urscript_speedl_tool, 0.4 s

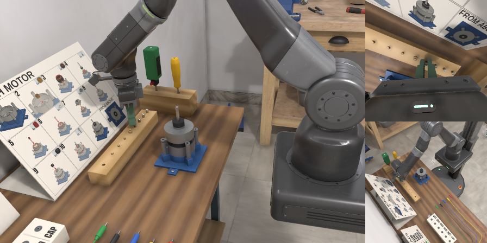R -191 514 868, 0 100 0, -16 0 99, 7. Camera 579, -4 52 85, 100 7 0

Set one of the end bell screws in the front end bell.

speedl(in_tool([-0.019, -0.047, -0.101, 0.00, 0.00, -0.09]), a=5)
rq_move(255)
